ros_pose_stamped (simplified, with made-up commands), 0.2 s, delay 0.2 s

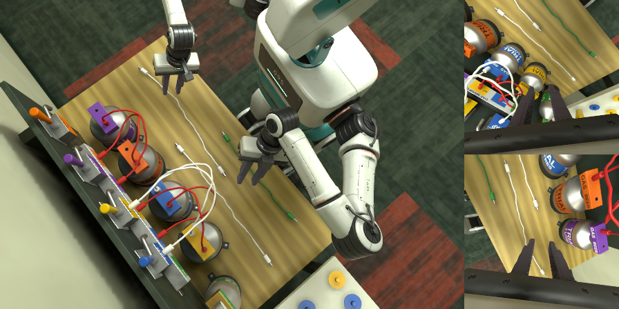R 403 -216 269, 30 0 -95, 90 -33 28, 32. L 361 183 359, 43 17 -89, -78 56 -27, 32. Base. Camera 485 299 1354, -12 -20 -97, -85 53 0
right_pose: {position: {x: 0.4030, y: -0.2156, z: 0.2687}, orientation: {x: 0.805, y: 0.574, z: 0.126, w: 0.087}}
right_gripper: {position: 0.0324}
left_pose: {position: {x: 0.3611, y: 0.1833, z: 0.3595}, orientation: {x: -0.468, y: 0.851, z: -0.030, w: 0.236}}
left_gripper: {position: 0.0324}
base: {forward: 0.0000, left: 0.0000, turn_left: 0.000}

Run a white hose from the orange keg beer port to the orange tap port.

right_pose: {position: {x: 0.4036, y: -0.2903, z: 0.2195}, orientation: {x: 0.745, y: 0.650, z: 0.023, w: 0.151}}
left_pose: {position: {x: 0.3574, y: 0.1383, z: 0.2751}, orientation: {x: -0.558, y: 0.798, z: 0.052, w: 0.223}}
